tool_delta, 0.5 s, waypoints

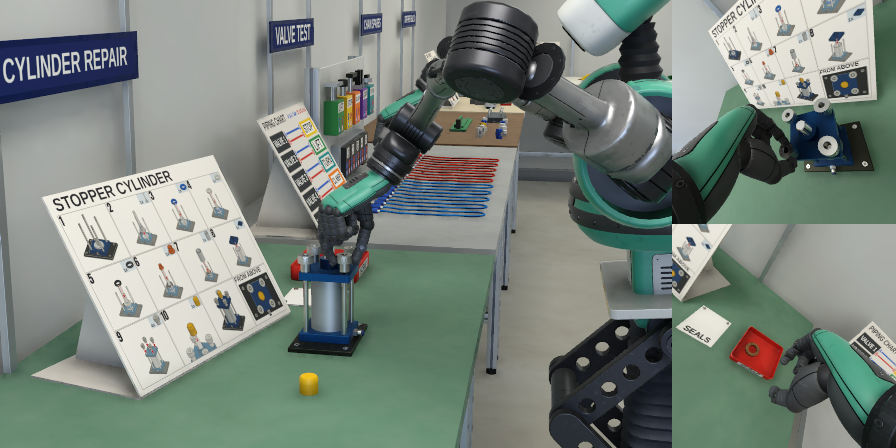R 117 293 1869, 0 100 0, -98 0 21, 22, tips 15 22 124, 15 73 126, 7 44 74, -10 40 66, -21 39 59. L 13 379 1460, 0 100 0, 98 0 19, 10, tips 16 -29 124, 15 -63 125, 7 -45 62, -10 -43 56, -22 -42 51. Base. Camera 525, 0 22 98, 100 0 0

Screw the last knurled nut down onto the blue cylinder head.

R500501501500500500500t500499500i500499500m500500500r500500499l500501499 L501498500500501611490t502483495i502515495m500500500r500500500l501502502 B500500500
